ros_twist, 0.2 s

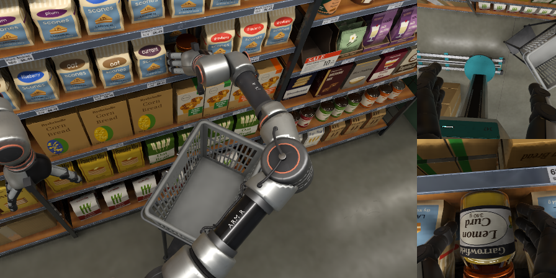R 727 -536 1205, 81 0 -59, 0 100 0, 89, tips 0 -54 145, 23 52 147, 0 52 147, -23 52 147. L 405 -60 1231, 0 0 -100, 0 -100 0, 126, tips 0 76 145, 23 -74 147, 0 -74 147, -23 -74 147. Camera -25 -248 2050, 45 -25 -86, -36 -93 7

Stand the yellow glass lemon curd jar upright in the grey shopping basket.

right_twist: {linear: {x: 0.000, y: 0.000, z: 0.000}, angular: {x: 0.00, y: 0.00, z: 0.00}}
right_gripper: {position: 0.089}
right_thumb: {thumb_x: 0.000, thumb_y: 0.000, thumb_z: 0.000}
right_index: {index_x: 0.000, index_y: 0.000, index_z: 0.000}
right_middle: {middle_x: 0.000, middle_y: 0.000, middle_z: 0.000}
right_ring: {ring_x: 0.000, ring_y: 0.000, ring_z: 0.000}
left_twist: {linear: {x: 0.000, y: 0.000, z: 0.000}, angular: {x: 0.00, y: 0.00, z: 0.00}}
left_gripper: {position: 0.126}
left_thumb: {thumb_x: 0.000, thumb_y: 0.000, thumb_z: 0.000}
left_index: {index_x: 0.000, index_y: 0.000, index_z: 0.000}
left_middle: {middle_x: 0.000, middle_y: 0.000, middle_z: 0.000}
left_ring: {ring_x: 0.000, ring_y: 0.000, ring_z: 0.000}
